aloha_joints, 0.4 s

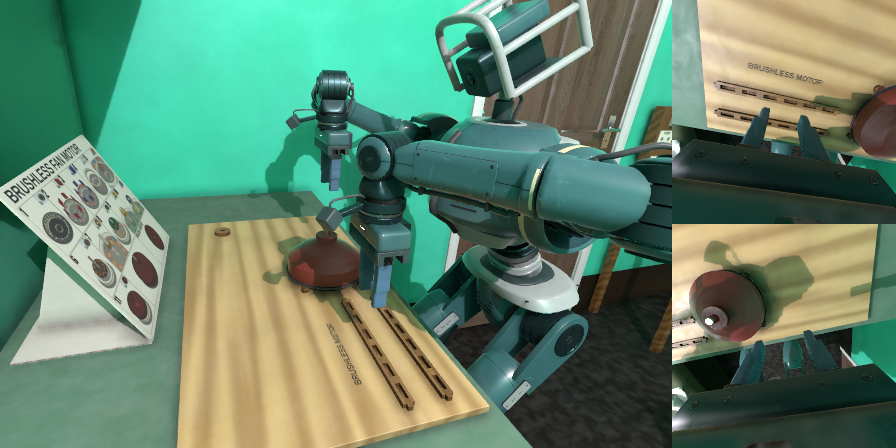R joints 113 45 -86 120 -65 100 -103, 344 -152 183, -1 -1 -100, 0 -100 1, 54. L joints 117 53 -106 119 -73 88 -117, 384 207 114, 0 0 -100, 0 -100 0, 40. Torso joints 267. Base. Camera 611 671 431, -31 -87 -38, -95 31 5
[2.043, 0.931, -1.850, 2.077, -1.278, 1.529, -2.041, 0.36, 1.970, 0.786, -1.495, 2.093, -1.137, 1.743, -1.789, 0.49, 0.267, 0.000, 0.000, 0.000]

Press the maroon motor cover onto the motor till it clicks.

done
